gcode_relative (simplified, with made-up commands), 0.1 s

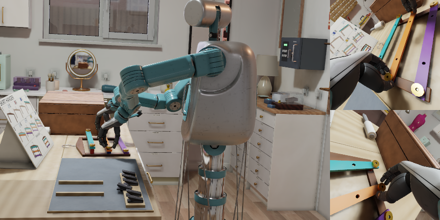R 565 -252 51, -1 -1 -100, 83 -56 0, 28, tips 15 25 124, 24 68 125, 6 69 125. L 463 50 50, 0 1 -100, -95 31 0, 28, tips 16 -26 124, 23 -68 125, 6 -69 124. Base. Camera 46 2000 530, 9 -98 -15, -99 -10 5

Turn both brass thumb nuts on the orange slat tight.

T1 G91 G1 X-0.4 Y0.0 Z0.1 A0.1 B-0.1 C11.3 S33.8
T2 G91 G1 X0.4 Y0.1 Z-0.2 A-0.1 B-0.1 C10.5 S33.3
T2 M100 (thumb) -0.6 1.2 0.0
